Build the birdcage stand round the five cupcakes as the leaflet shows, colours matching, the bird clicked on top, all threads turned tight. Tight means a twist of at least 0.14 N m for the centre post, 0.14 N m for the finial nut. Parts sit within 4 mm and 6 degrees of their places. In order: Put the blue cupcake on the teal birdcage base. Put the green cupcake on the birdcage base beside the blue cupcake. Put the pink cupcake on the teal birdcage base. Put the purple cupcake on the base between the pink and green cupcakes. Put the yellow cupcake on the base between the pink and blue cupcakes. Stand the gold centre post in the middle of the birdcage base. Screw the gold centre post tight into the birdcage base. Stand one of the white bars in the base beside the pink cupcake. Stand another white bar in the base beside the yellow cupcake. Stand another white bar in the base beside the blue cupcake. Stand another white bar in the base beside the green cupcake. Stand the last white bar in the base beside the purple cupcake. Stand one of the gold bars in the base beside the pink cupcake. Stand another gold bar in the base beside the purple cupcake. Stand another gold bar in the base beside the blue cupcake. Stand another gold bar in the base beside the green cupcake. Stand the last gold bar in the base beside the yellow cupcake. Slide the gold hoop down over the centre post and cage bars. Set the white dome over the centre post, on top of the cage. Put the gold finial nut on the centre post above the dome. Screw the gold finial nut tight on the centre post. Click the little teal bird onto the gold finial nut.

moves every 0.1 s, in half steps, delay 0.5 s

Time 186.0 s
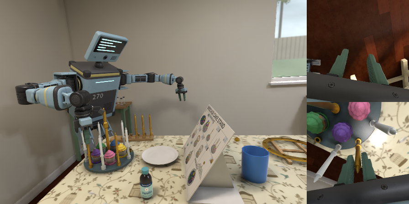C511 R414580435500600500556500417023e339519457 L572582666511599500577491437039e492519687

R500446500
R499420502498500499500
R499408506
R499404524e497460501
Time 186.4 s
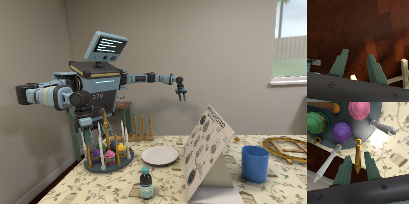C511 R414580436500600501556500417026e340519457 L572582666511599500577491437039e492519687

R499412547500500500508
R497432572
R496456592
R495482603
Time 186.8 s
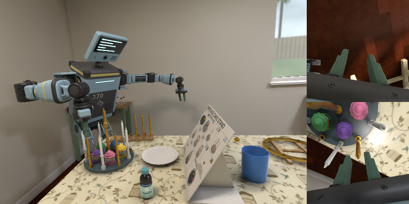C511 R414565436501600499556499417026e338514457 L572582666511599500577491437039e492519687

R495498607
R499510607
R506516608
R520520607e544494498
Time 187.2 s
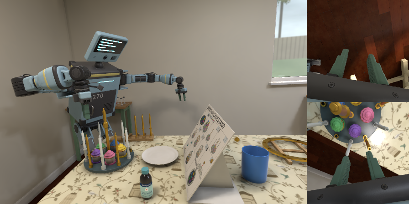C511 R414551448501600499556499417034e337509457 L572582666511599500577491437039e492519687

R532520601e564494499
R548518596e582494501
R561518587e596498506
R574520575e605500513
